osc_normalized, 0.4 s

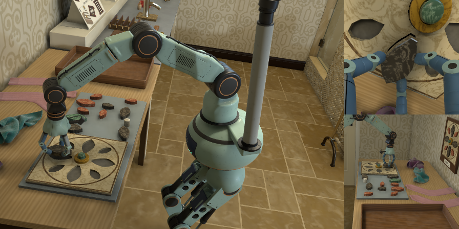R 603 90 62, 0 0 -100, 29 96 0, 48, tips 0 -36 146, 26 15 145, -26 15 145. Base. Camera 503 1180 921, -24 -81 -53, -97 21 12

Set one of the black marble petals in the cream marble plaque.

[0.000, 0.007, -0.047, -0.014, 0.014, -0.026, 0.53, 0.000, 0.000, 0.000, 0.005, -0.006, 0.002, -0.007, -0.003, 0.004, 0.000, 0.000, 0.000]
